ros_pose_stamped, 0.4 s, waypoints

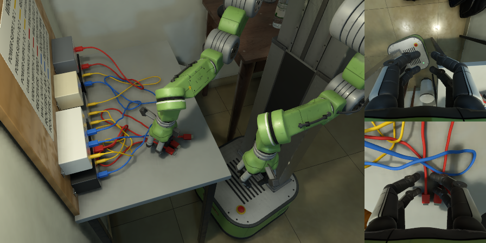R 446 -82 23, 10 -18 -98, -88 -47 0, 18, tips 18 -17 147, 18 17 147, -18 25 149, -18 -17 146. L 278 198 50, 0 -1 -100, 94 -35 0, 20, tips 18 18 147, 18 -18 147, -18 -18 147, -18 18 147. Base. Camera 686 431 841, -34 -53 -78, -84 54 0
right_pose: {position: {x: 0.4457, y: -0.0821, z: 0.0229}, orientation: {x: 0.852, y: -0.513, z: 0.088, w: 0.054}}
right_gripper: {position: 0.0183}
right_thumb: {thumb_x: 0.0183, thumb_y: -0.0169, thumb_z: 0.1468}
right_index: {index_x: 0.0184, index_y: 0.0174, index_z: 0.1466}
right_middle: {middle_x: -0.0184, middle_y: 0.0247, middle_z: 0.1493}
right_ring: {ring_x: -0.0184, ring_y: -0.0172, ring_z: 0.1463}
left_pose: {position: {x: 0.2781, y: 0.1984, z: 0.0503}, orientation: {x: 0.823, y: 0.568, z: 0.000, w: 0.003}}
left_gripper: {position: 0.0197}
left_thumb: {thumb_x: 0.0184, thumb_y: 0.0181, thumb_z: 0.1467}
left_index: {index_x: 0.0184, index_y: -0.0176, index_z: 0.1467}
left_middle: {middle_x: -0.0184, middle_y: -0.0178, middle_z: 0.1467}
left_ring: {ring_x: -0.0184, ring_y: 0.0177, ring_z: 0.1466}
base: {forward: 0.0000, left: 0.0000, turn_left: 0.000}

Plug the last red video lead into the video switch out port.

right_pose: {position: {x: 0.4428, y: -0.0870, z: 0.0280}, orientation: {x: 0.852, y: -0.514, z: 0.090, w: 0.053}}
right_gripper: {position: 0.0185}
right_thumb: {thumb_x: 0.0183, thumb_y: -0.0170, thumb_z: 0.1468}
right_index: {index_x: 0.0184, index_y: 0.0173, index_z: 0.1470}
right_middle: {middle_x: -0.0184, middle_y: 0.0182, middle_z: 0.1472}
right_ring: {ring_x: -0.0184, ring_y: -0.0176, ring_z: 0.1467}
left_pose: {position: {x: 0.2778, y: 0.1983, z: 0.0505}, orientation: {x: 0.823, y: 0.568, z: -0.001, w: 0.003}}
left_gripper: {position: 0.0198}
left_thumb: {thumb_x: 0.0184, thumb_y: 0.0175, thumb_z: 0.1467}
left_index: {index_x: 0.0184, index_y: -0.0183, index_z: 0.1472}
left_middle: {middle_x: -0.0184, middle_y: -0.0174, middle_z: 0.1471}
left_ring: {ring_x: -0.0184, ring_y: 0.0183, ring_z: 0.1470}
base: {forward: 0.0000, left: -0.0001, turn_left: 0.000}
